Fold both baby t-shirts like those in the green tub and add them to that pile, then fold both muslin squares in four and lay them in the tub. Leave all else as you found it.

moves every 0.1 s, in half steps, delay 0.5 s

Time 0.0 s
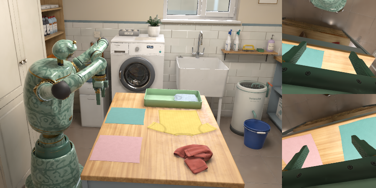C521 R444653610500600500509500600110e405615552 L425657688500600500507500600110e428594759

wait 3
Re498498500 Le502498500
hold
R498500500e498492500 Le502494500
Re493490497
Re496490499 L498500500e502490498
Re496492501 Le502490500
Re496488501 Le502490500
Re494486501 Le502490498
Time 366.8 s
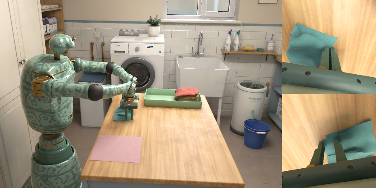C521 R485697637500600502400500508025e442629580 L486698667499600495595499468003e447635730

hold
R496508500500500500495
R494508500
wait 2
R498508500
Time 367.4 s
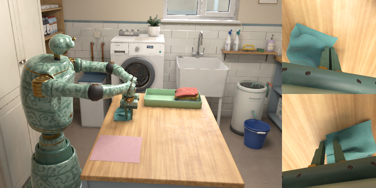C521 R485697637500600502400500508021e442628580 L486698667499600495595499468003e447635730

hold
hold
R496508500500500500496
R494508500
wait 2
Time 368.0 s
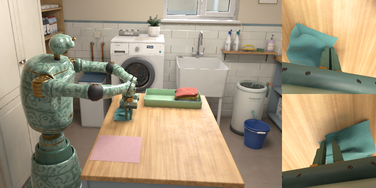C521 R484697637500600502400500508016e442628579 L486698667499600495595499468003e447635730

hold
hold
R494508500500500502494
R490508500500500502494
R494508498500500500495
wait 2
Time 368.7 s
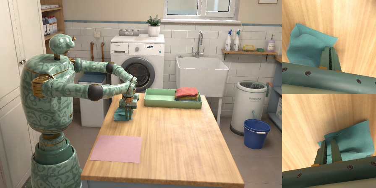C521 R484697637501600502400500508012e441628579 L486698667499600495595499468003e447635730

hold
hold
R498498498502500500500
R498492498
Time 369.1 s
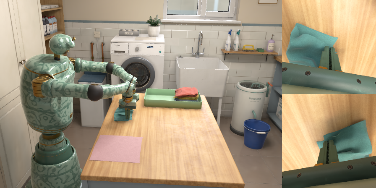C521 R483697637500600502400500507000e441628579 L486698667499600495595499468003e447635730

R500492498502500500500
hold
R500498500
hold
R502500500500500502528
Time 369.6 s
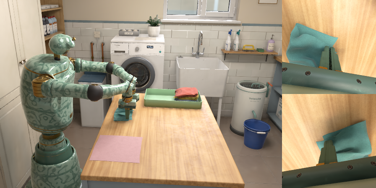C521 R482696637501600503400500507000e441628578 L486698667499600495595499468003e447635730

R506500500
R510498500500500504500
R512498501500500506500
R512498501
R508498500502500502500
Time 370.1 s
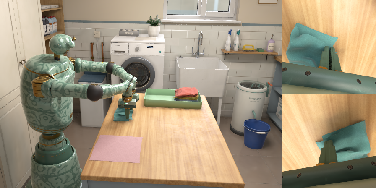C521 R483695637500600503400500508016e441628577 L486698667499600495595499468003e447635730

hold
hold
hold
R506502500
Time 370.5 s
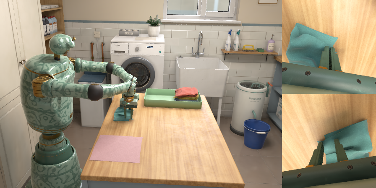C521 R485695637497600503400497507028e442628580 L486698667499600495595499468003e447635730

R512502497498500502500
R510504498
R504508500500500502500
R500512500
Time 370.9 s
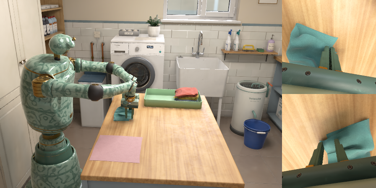C521 R485695637496600504400496508028e442628580 L486698667499600495595499468003e447635730

R500512500
hold
R500506500
hold
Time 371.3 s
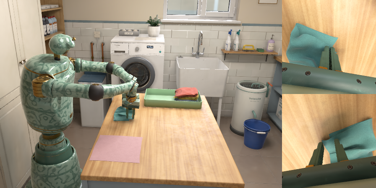C521 R487696636495600503400495508028e442629582 L486698667499600495595499468003e447635730

hold
R498506500500500500493
R496506500
R496506500
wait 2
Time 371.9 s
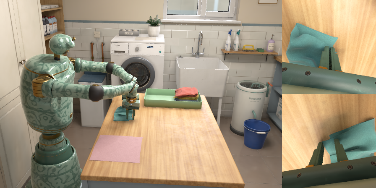C521 R487697636495600504400495508028e442630582 L486698667499600495595499468003e447635730

hold
hold
R494506500500500502493
R492506500
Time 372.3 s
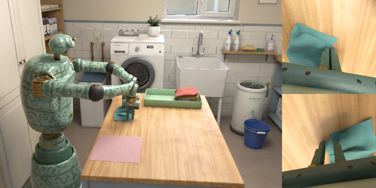C521 R487697636496600504400495508021e442630581 L486698667499600495595499468003e447635730

R494506498e500494496
hold
hold
hold
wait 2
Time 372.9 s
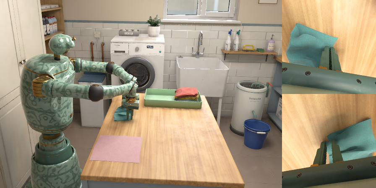C521 R486697636495600504400495507014e442629581 L486698667499600495595499468003e447635730

R494506500500500500493
R488506501500500500493
R492506498500502500495
hold
R498506500
hold
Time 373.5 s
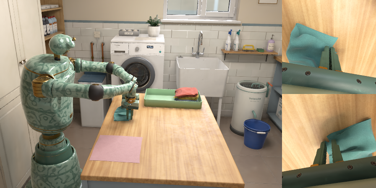C521 R485697637495600504400495507005e442629581 L486698667499600495595499468003e447636730

hold
hold
hold
R498498500
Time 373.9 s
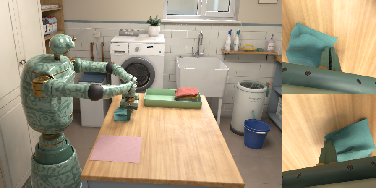C521 R484697636495600504400495508000e442628580 L486698667499600495595499468003e447636730

R498492500
R500492500
R500494500
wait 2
R496498500500500498540
R490496500500500494500
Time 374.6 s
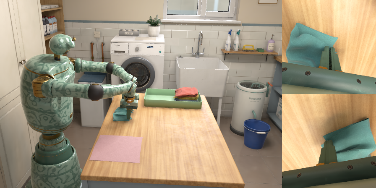C521 R484696637495600504400495508000e442628580 L486698667499600495595499468003e447635730

R488494501500500494500
R490494500500500494500
R494498500
R498500500
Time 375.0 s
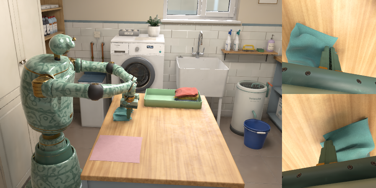C521 R484695637495600504400495508000e442627579 L486698667499600495595499468003e447635730

hold
hold
R504500502500496500500
R508500502500492502500
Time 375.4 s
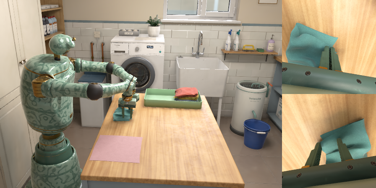C521 R482694637500600503400500508040e441626577 L486698667499600495595499468003e447635730

R508502504500490502500
R508504502500490502500
R504508500
R502514500
R500514500
